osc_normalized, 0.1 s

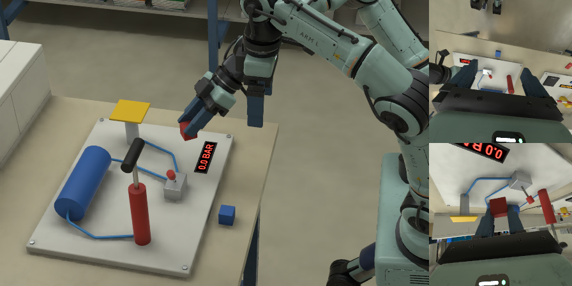R 479 32 143, 58 39 -72, -56 83 0, 31. L 293 173 333, 0 0 -100, 0 100 0, 94. Camera 124 1263 1144, 18 -75 -64, -98 -22 -1

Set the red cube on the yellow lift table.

[0.124, -0.048, 0.048, 0.002, 0.001, -0.026, 1.00, 0.000, 0.000, 0.000, 0.000, 0.000, 0.000, -1.00]
